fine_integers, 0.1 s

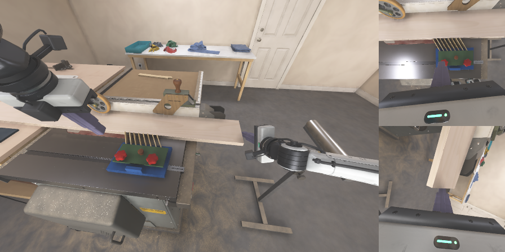R 552 -260 933, 83 6 -56, 55 9 83, 0. L 408 259 1114, 31 0 -95, 0 -100 0, 0. Base. Head 0 44. Camera 152 -1 1374, 72 0 -69, 0 -100 0
55244,-26036,93337,15298,17371,8806,0,40759,25903,111391,31010,53,4928,0,0,0,0,-8,7672

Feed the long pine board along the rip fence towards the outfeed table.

55870,-21619,93576,15510,19317,8232,0,40775,25992,111336,30994,59,4918,36,0,-7,-7,9,7669
